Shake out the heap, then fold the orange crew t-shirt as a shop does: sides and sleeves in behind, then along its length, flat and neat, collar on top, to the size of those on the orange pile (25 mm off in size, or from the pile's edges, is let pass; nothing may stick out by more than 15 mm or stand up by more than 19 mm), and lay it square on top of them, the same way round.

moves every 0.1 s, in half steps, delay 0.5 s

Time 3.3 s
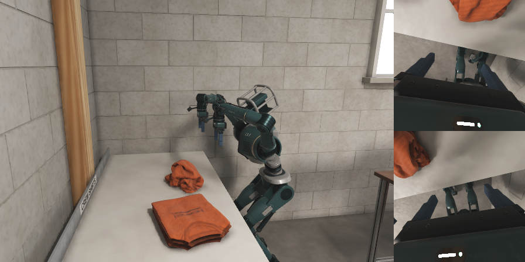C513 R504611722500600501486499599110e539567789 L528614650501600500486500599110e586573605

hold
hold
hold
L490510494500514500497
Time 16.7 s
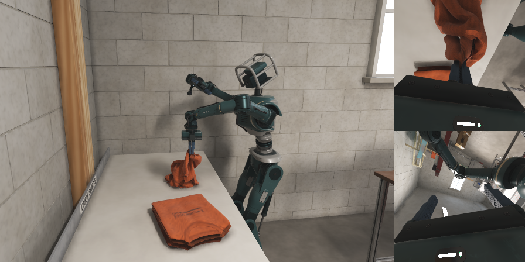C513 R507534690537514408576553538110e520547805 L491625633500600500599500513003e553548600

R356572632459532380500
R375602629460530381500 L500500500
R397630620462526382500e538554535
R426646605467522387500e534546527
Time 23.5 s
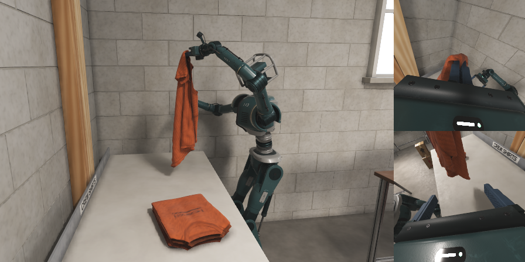C513 R477593754497547412400500504110e543593833 L480488673427517566567499574003e572522606

hold
hold
hold
hold
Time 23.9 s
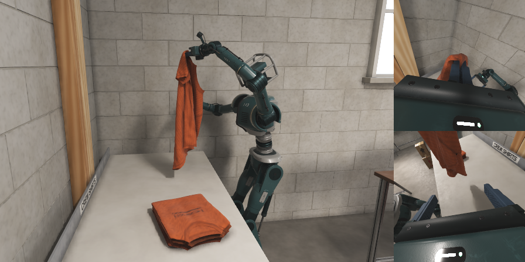C513 R477593754497547412400500504110e543593833 L480488673427517566567499574003e572522606

hold
hold
hold
hold
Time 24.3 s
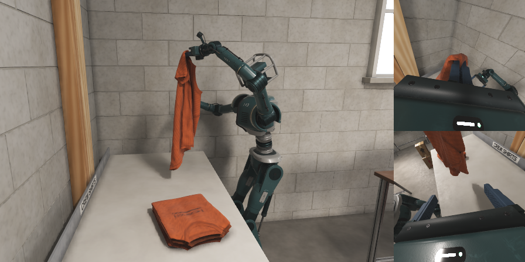C513 R477593754497547412400500504110e543593833 L480488673427517566567499574003e572522606

hold
hold
hold
hold
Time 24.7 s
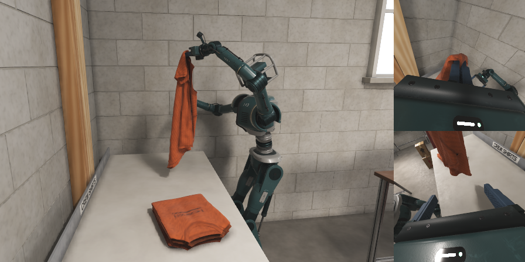C513 R477593754497547412400500504110e543593833 L480488673427517566567499574003e572522606

hold
hold
hold
hold
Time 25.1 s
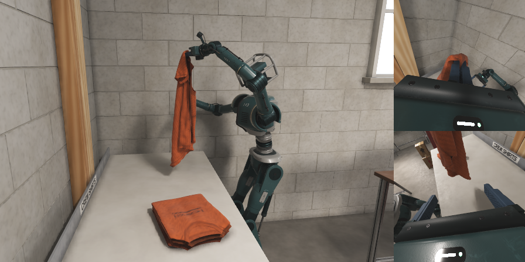C513 R477593754497547412400500504110e543593833 L480488673427517566567499574003e572522606

hold
hold
hold
hold
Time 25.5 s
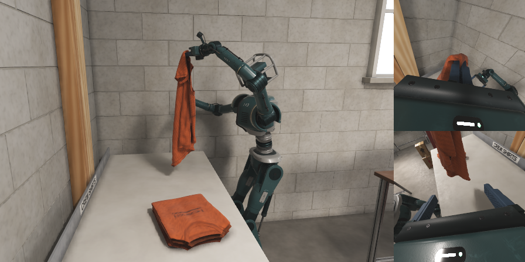C513 R477593754497547412400500504110e543593833 L480488673427517566567499574003e572522606

hold
hold
hold
hold
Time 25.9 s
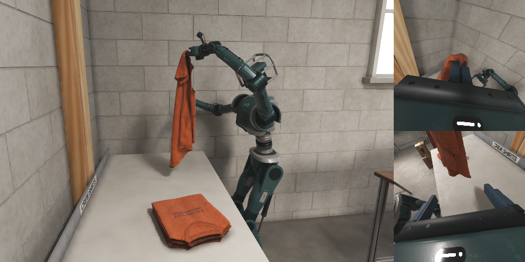C513 R477593754497547412400500504110e543593833 L480488673427517566567499574003e572522606

hold
hold
hold
hold
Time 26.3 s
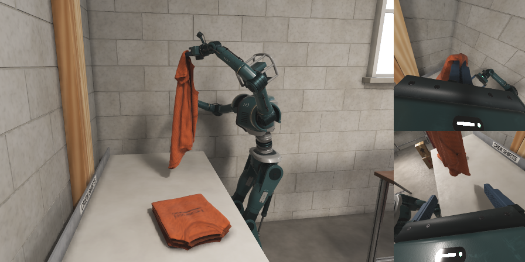C513 R477593754497547412400500504110e543593833 L480488673427517566567499574003e572522606

hold
hold
hold
hold
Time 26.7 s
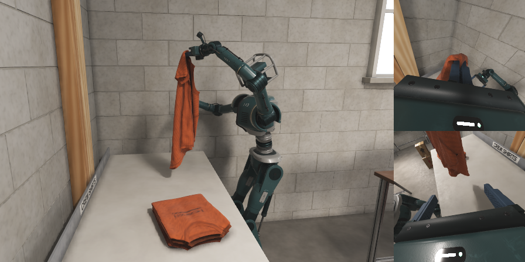C513 R477593754497547412400500504110e543593833 L480488673427517566567499574003e572522606

hold
hold
hold
hold
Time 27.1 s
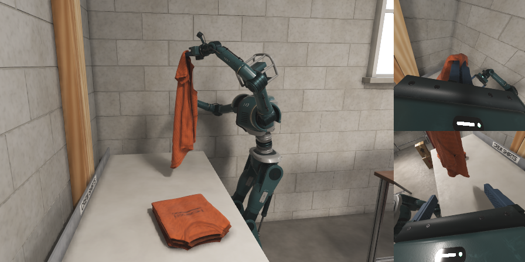C513 R477593754497547412400500504110e543593833 L480488673427517566567499574003e572522606

hold
hold
hold
hold
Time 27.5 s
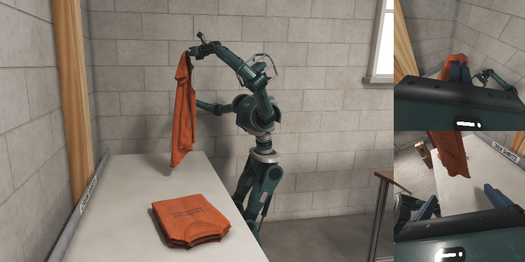C513 R477593754497547412400500504110e543593833 L480488673427517566567499574003e572522606

hold
hold
hold
hold
